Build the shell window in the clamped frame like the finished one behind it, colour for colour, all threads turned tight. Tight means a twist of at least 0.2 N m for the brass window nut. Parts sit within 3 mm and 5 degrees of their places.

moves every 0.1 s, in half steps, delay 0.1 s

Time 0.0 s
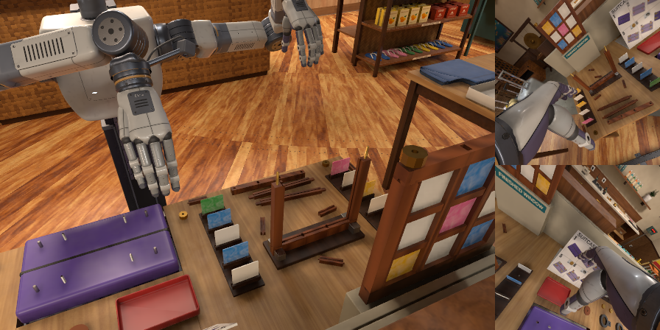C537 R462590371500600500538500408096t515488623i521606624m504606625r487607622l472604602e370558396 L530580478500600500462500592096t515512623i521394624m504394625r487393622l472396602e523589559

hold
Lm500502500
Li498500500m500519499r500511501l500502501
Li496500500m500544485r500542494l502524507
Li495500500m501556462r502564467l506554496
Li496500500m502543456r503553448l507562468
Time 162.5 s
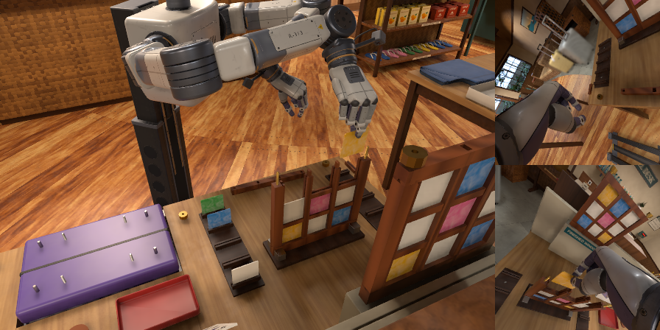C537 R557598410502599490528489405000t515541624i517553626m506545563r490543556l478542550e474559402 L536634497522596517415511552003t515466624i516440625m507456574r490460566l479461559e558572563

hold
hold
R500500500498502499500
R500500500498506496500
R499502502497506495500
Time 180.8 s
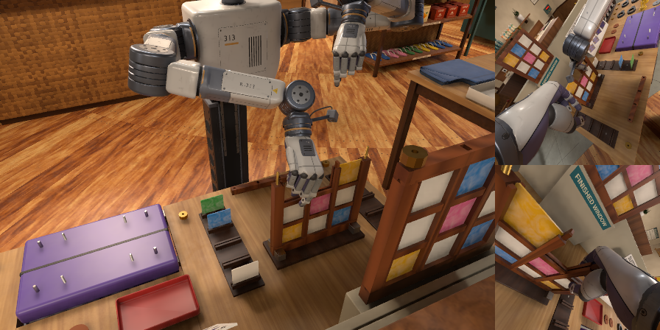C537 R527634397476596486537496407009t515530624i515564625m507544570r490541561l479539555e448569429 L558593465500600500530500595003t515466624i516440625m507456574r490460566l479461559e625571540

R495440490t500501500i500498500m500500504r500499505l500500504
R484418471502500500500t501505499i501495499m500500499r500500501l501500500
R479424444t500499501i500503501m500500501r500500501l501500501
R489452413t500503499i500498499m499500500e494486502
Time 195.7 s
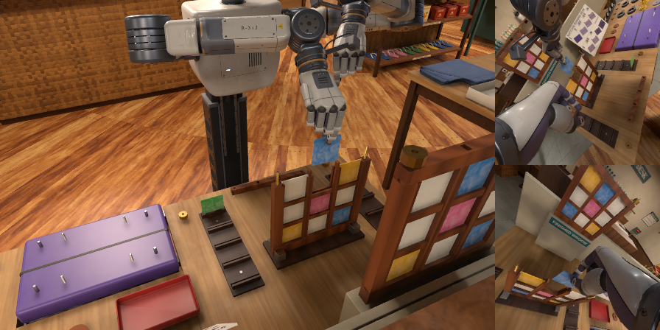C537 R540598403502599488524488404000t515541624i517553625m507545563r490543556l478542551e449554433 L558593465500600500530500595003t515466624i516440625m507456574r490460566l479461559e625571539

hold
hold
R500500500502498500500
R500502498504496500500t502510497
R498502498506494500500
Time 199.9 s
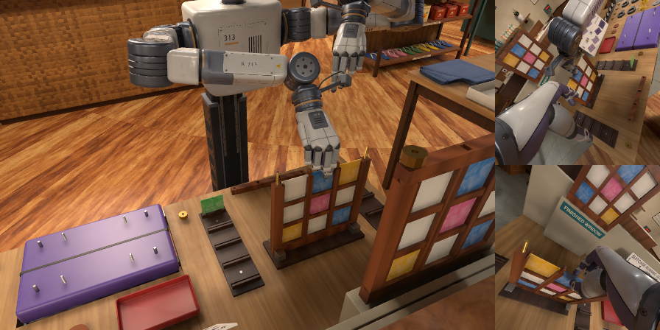C537 R540620403502600492528492404002t515535624i516559625m506543574r490540566l479539559e448565430 L558593465500600500530500595091t515507624i522398625m506406626r490460566l479461559e625571540

hold
hold
hold
hold
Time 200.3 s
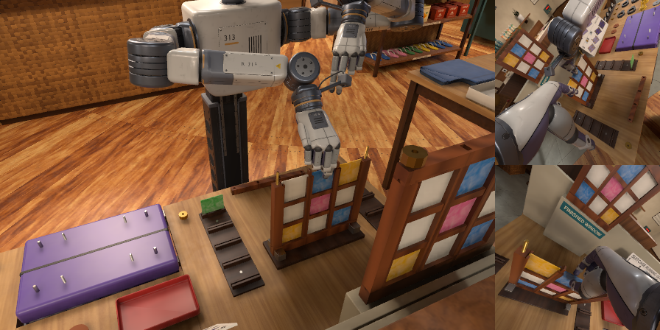C537 R540620403502600492528492404002t515535624i516559625m506543574r490540566l479539559e448565430 L558593465500600500530500595096t515512623i524396625m506393625r490460566l479461559e625571540

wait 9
R500478500 L476540498500490500500t500492501i500504500m500505500
R500458494 L454580498500480500500t500482501i500512500m500512500
R491454461502498500500 L436606497500476500500t500483501m500513500
R478472426504496500500 L436606497500474500500t500485501m500512500
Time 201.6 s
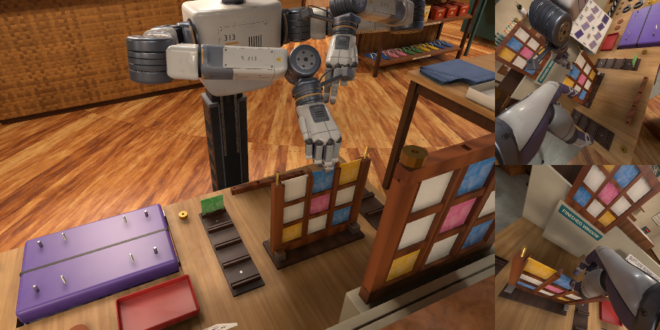C537 R540614401502600492528492404002t515535624i516559625m506543574r490540566l479539559e447563430 L551605465500600500520500598077t515498624i523408626m506404625r490460566l479461559e624574534

R458494405504496500500e463506495 L435606495500474500500t500486500i500508499m500512500e475528422
R442514407504494502500e453516494 L435608495500474500500t499487500i500512500m500512500
R429536420504494502500e443522495 L437604495500474500500t500489500i500513500m500512500
R424550432504494500500 L438604497500474500500t500491500i500512500m500512500
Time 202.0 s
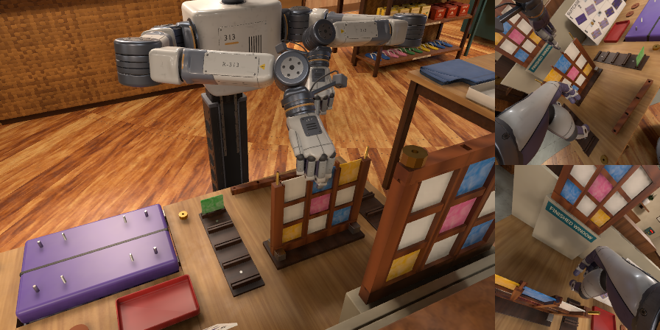C537 R530615384502600496532495405002t515535624i516559625m506543574r490540566l479539559e439566429 L539625464500600500503500600050t515483624i523419625m506418625r490460566l479461559e618581517

R421560444502496500500 L438604497500474500500t500492500i500512500m500512500
R418568455502496502500 L438604497500474500500t500501500i500504500m500505500
R415574471504496502500 L437606495500474500500t500497500i500502500r500500499e427576424
R414576483504494502500 L438606497500474500500i500504500m500504500r499500500
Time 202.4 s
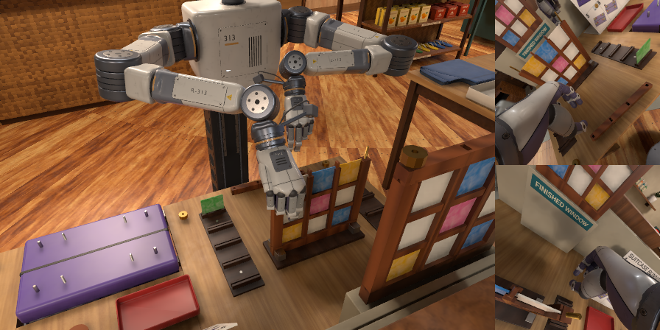C537 R514628375501600498535498406002t515535624i516559625m506543574r490540566l479539559e427573429 L527646463500600501486499599037t515479624i523427625m506427625r490460566l479461559e606596501

R413576495504494502500 L436606497500474500500
R420572503502494502500e435524513 L438600499500476500500t500497500r500500501
R446548504e459514509 L452578498498480500500t500496499r501500500
L470552499498486500500t500501500
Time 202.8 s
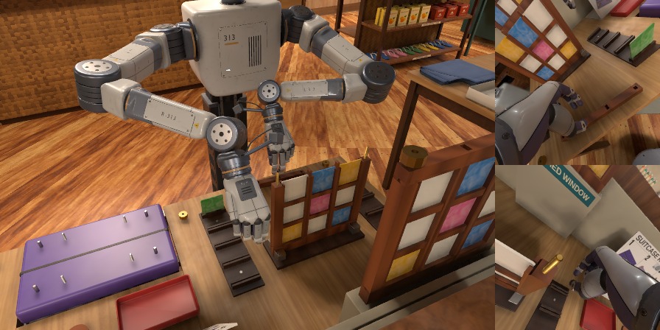C537 R499641374500600500538500408002t515535624i516559625m506543574r490540566l479539559e414578431 L515665463500600501470500595028t515474624i523432625m506432625r490460566l479461559e591611492

R500502502 L488526499t500497499i500502499m500502499r500500499
Lt500501500i501500500m500501500r499500500
Li500499500
Lt500501501m500499501
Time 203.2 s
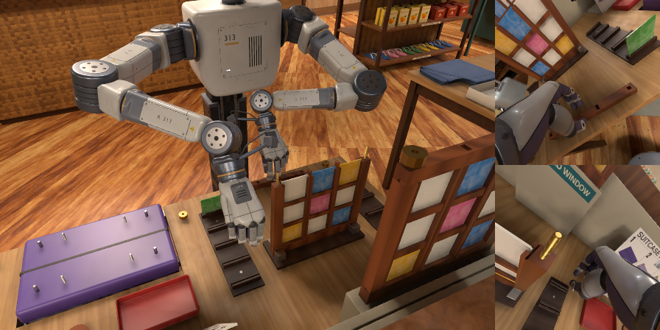C537 R499642375500600500538500408002t515535624i516559625m506543574r490540566l479539559e414578431 L513668463500600500467500594026t515473624i524433625m506433625r490460566l479461559e588614492

hold
hold
L500500500
hold
L500502500
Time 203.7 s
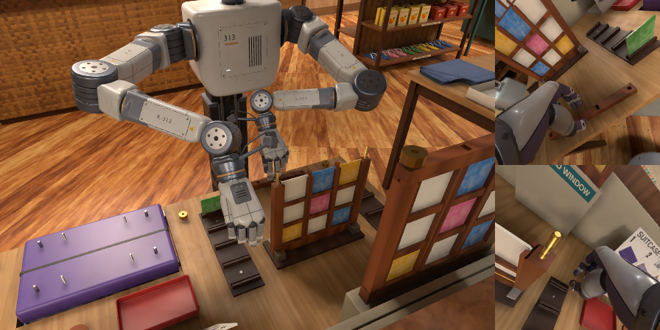C537 R499642375500600500538500408002t515535624i516559625m506543574r490540566l479539559e414578431 L513668462500600500467500595028t515474625i523432625m506432626r490460566l479461559e588614492

L500518502
L500534502e498510504
L500536502502500500500
L500526500t500494500i500504500m500506500
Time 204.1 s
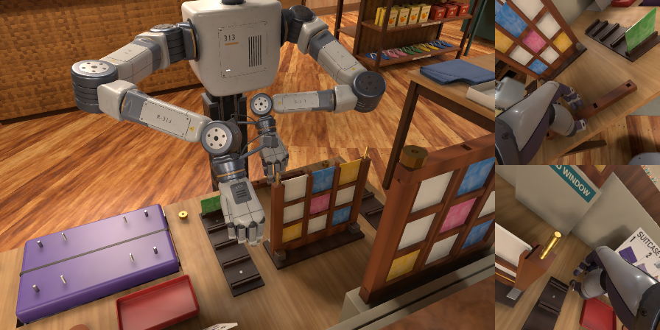C537 R499641375500600500538500408002t515535624i516559625m506543574r490540566l479539559e414578431 L513673463500600500467500594028t515474625i523432625m506432626r490460566l479461559e588615492

L500514500
L500508500t500494500i500504500m500506500
Lt500495500i500504500m500506500
Lt500500499i500504500m500501499
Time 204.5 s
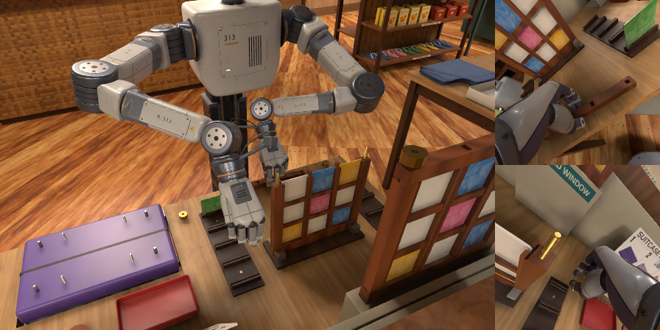C537 R499642375500600500538500408002t515535624i516559625m506543574r490540566l479539559e414578431 L513675463500600501467499595017t515469625i523436625m506438626r490460566l479461559e588617493

Li500504500
Lt500500499i500505500m500500499
Lt500493498i500501499m500504499
Lt501484496i499504498m500508498r500499498l500499498
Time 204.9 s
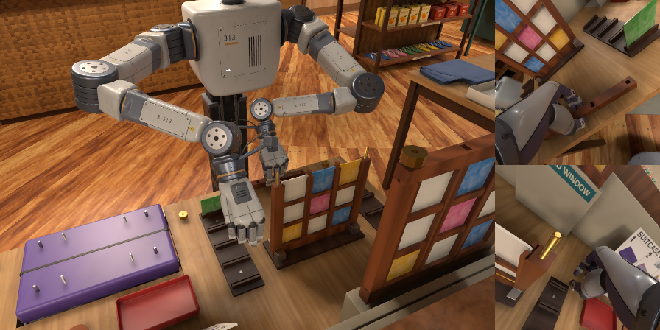C537 R499642375500600500538500408002t515535624i516559625m506543574r490540566l479539559e414578431 L513675463500600501467499595016t515470624i524440626m506439625r490460566l479461559e588617493

Lt502477493i499507497m499511496r500500497l501500497
L502500500t502478493i498509497l501500497
Lm499511495r500500497l501500498
Lr500500497l501500498
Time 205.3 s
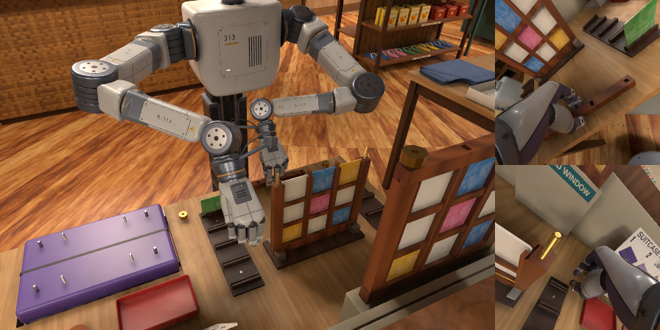C537 R499642375500600500538500408002t515535624i516559625m506543574r490540566l479539559e414578431 L513675463500600501467499595013t515467624i523439625m506439625r490460563l479461556e588616493

Li499510497m500512495l500500498
Lr500500497l500500498
hold
R492500519 L503484492r500499497l500499498
R476500552 L510452479
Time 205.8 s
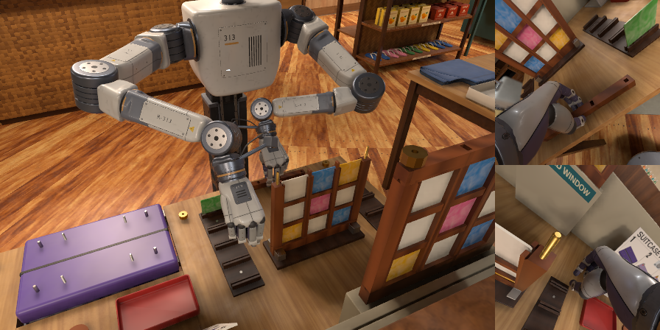C537 R499642375500600500538500408002t515535624i516559625m506543574r490540566l479539559e413578431 L513675463500600501467499595013t515467624i524439625m507439625r490460559l479460554e588616493

R463500581 L519424458e517450489
R458498594 L527414442500498500500r500499498l500499498e521436488
R466500577 L532412431
R481500542502500500500 L536412425500496500500
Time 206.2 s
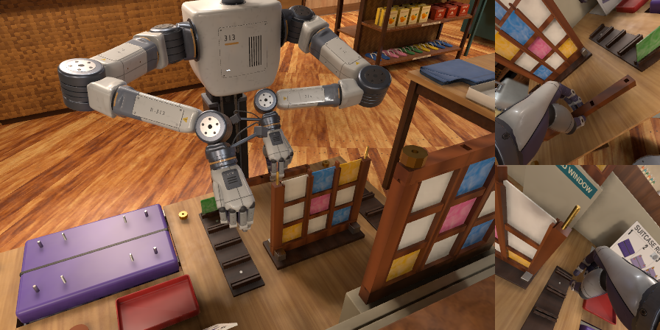C537 R492641390500600499538499408002t515535624i516559625m506543574r490540566l479539559e402578436 L517661454500600501467499594013t515467624i524439625m507439625r490459557l478459552e592605491

L534412427r500498499l500499500
L534410427
L530406429498498500500e509438493
L528406431
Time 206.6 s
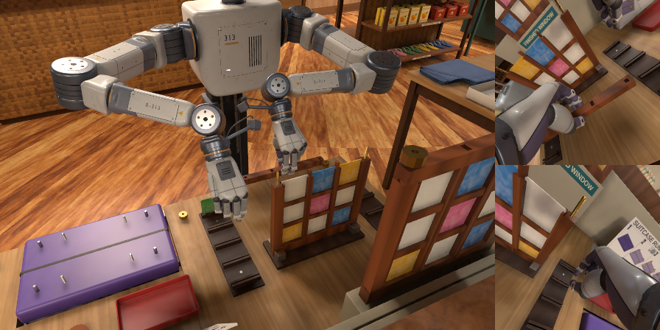C537 R491642393500600500538500408002t515535624i516559625m506543574r490540566l479539559e401578436 L524644440500600501465499594013t515467624i524439625m507439625r490457556l478458551e595595490

L528404429498496498500
L530406429
L530408429500498500500
L532408429500498500500
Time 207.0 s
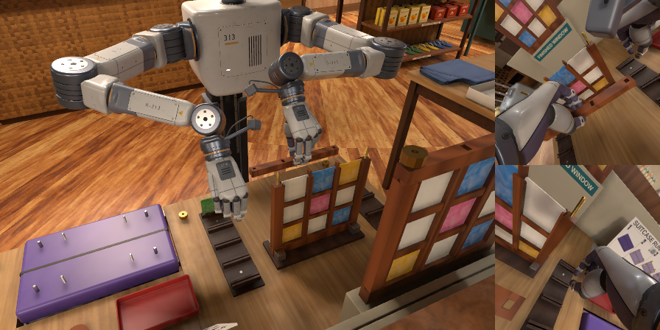C537 R491642393500600500538500408002t515535624i516559625m506543574r490540566l479539559e401578436 L530625426501600500463500593013t515467624i524439625m507439625r490457556l478458551e594584488

L534412429e485448489
L536416425498498500500e481448488
L532432429498498500500
L525456442
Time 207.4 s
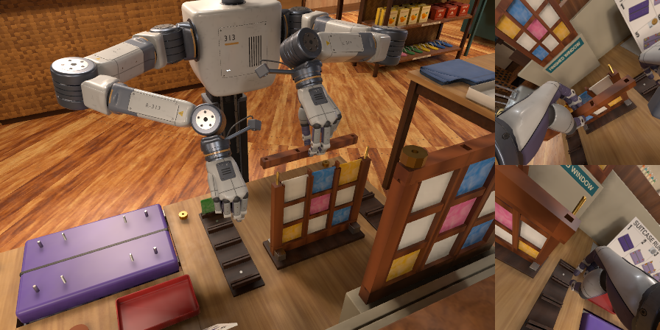C537 R491641393500600500538500408002t515535624i516559625m506543574r490540566l479539559e401578436 L537608412500600500462500593013t515467624i524439625m507439625r490457556l478458551e591575486

L517484460
L515498469
L510502479t502480493m499512494
L505502488
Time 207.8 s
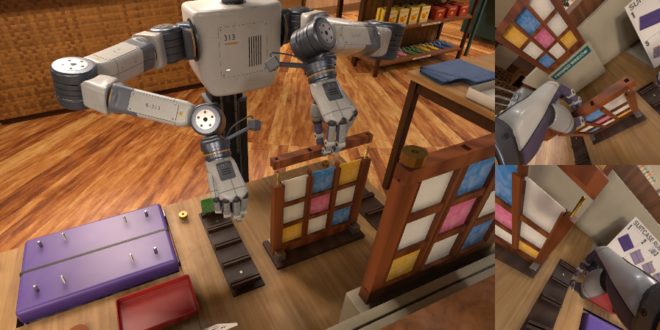C537 R491642393500600500538500408002t515535624i516559625m506543574r490540566l479539559e401578436 L540605404500600500462500592013t515467624i524439625m507439625r490457556l478458551e589574485

hold
hold
hold
L500502502
L500504502498502500500
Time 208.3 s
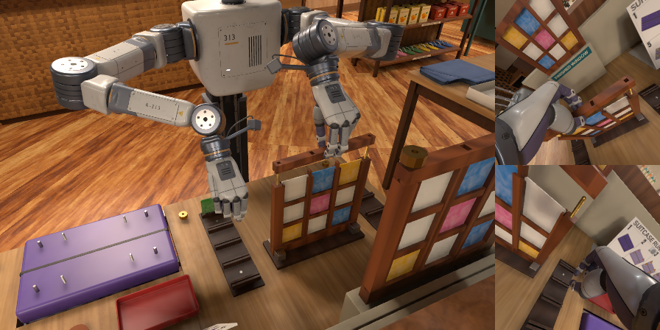C537 R491642393500600500538500408002t515535624i516559625m506543574r490540566l479539559e401578436 L540605403500600500462500592013t516467624i524439625m507440625r490457556l478458551e589575484

L500504502498504500500
L500504500498504500500
hold
hold
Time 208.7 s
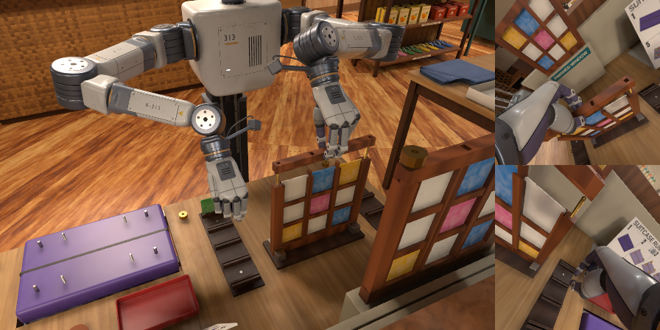C537 R491642393500600500538500408002t515535624i516559625m506543574r490540566l479539559e401578436 L541606403500600499464501593013t516467624i524439625m507440625r490457556l478458551e589575485

hold
L500502502
hold
L500506500
L500506498
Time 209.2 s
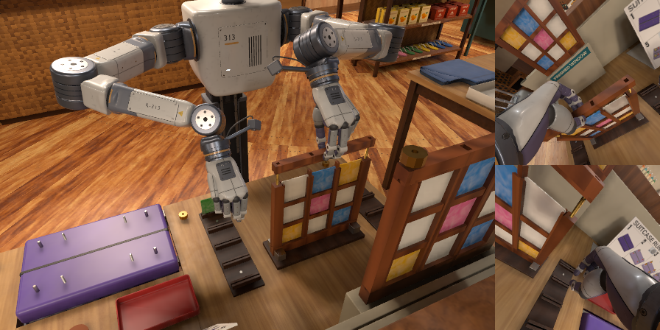C537 R491642393500600500538500408002t515535624i516559625m506543574r490540566l479539559e401578436 L540606403500600499464501593013t516467624i524439625m507440625r490457556l478458551e590576485

L500508500
L500508500
hold
hold
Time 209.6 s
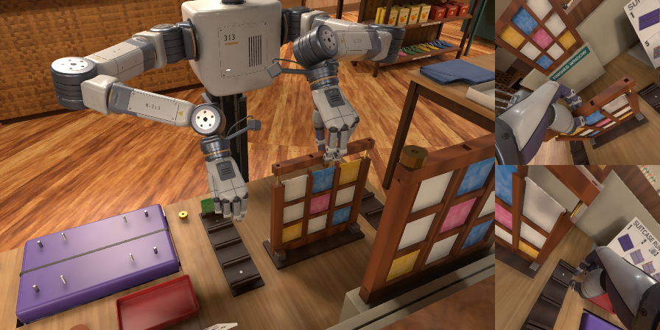C537 R491642393500600500538500408002t515535624i516559625m506543574r490540566l479539559e401578436 L540608403500600499464501593013t516467624i524439625m507440625r490457556l478458551e590577485

hold
L500510500
L500520500
L500526500
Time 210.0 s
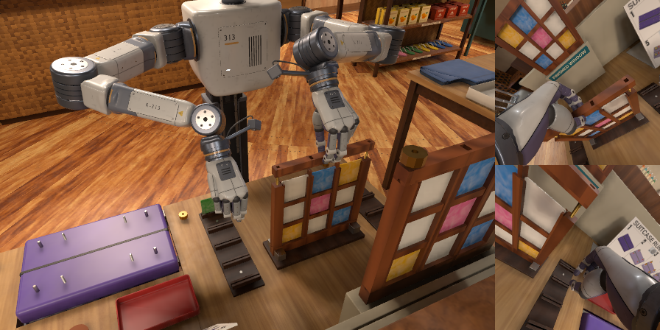C537 R491642393500600500538500408002t515535624i516559625m506543574r490540566l479539559e401578436 L540610403500600499464502593013t516467624i524439625m507440625r490457556l478458551e590578485

L500522500
L500518500
L500516500t501481494i499509497m498513494
L500516500
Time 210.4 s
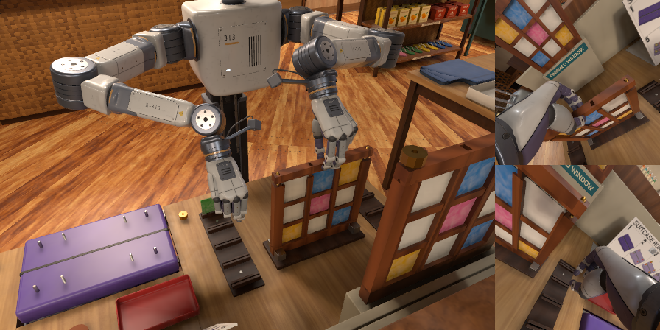C537 R491642393500600500538500408002t515535624i516559625m506543574r490540566l479539559e401578436 L540614403500600499464501593013t516467624i524439625m507440625r490457556l478458551e590580485

L500512500
L500508500
hold
hold
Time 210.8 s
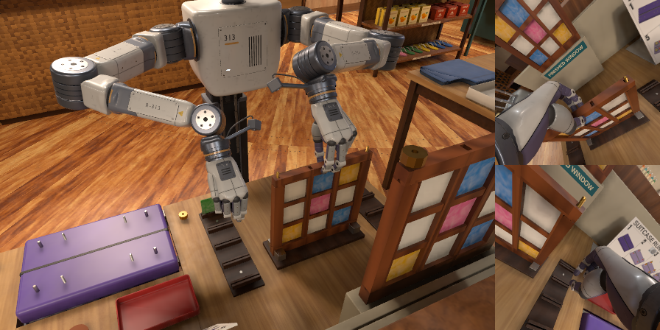C537 R491641393500600500538500408002t515535624i516559625m506543574r490540566l479539559e401578436 L540615403500600498464502593013t515468625i524440625m505440625r490457556l478458551e590581485

Lt501489497i499504499m500506497
Lt501500500i500501500m500501500
Lt500502500i500498500m500498500
Lt500504500i500496500m500496500
Lt500505500i500494500m500494500r500501502l500501501
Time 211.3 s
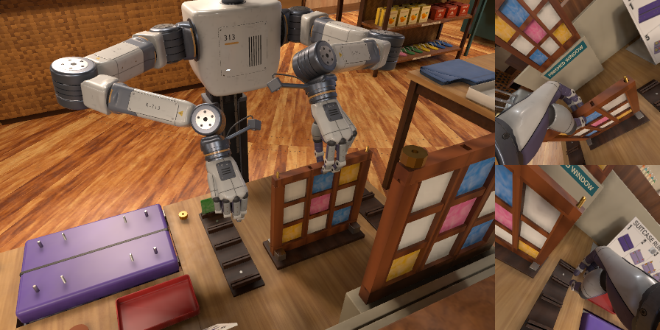C537 R491642393500600500538500408002t515535624i516559625m506543574r490540566l479539559e401578436 L540615403500600499464501593017t515470625i524438625m505439625r490457556l478458551e590581485

Lr500503503l501502505
Lt500502500i500498500m501497500r500502506l500501503
Lr500501504l501502505
Lr500500503l501501504
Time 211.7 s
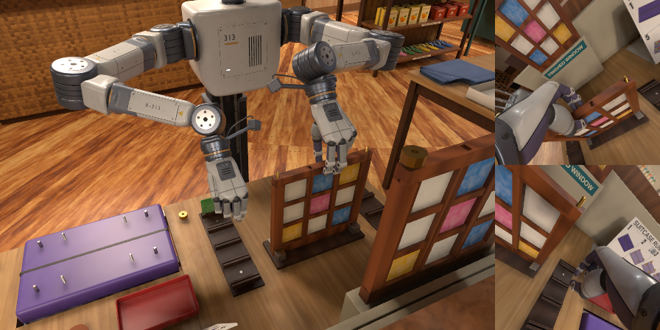C537 R491642393500600500538500408002t515535624i516559625m506543574r490540566l479539559e401578436 L540616403500600499464501593026t515474625i524433625m506433625r490460560l478460555e590581485

Lr500500502
Lr500500502
Lr500500502l500500502
Lr500500502
Ri500501500 Lr500500502
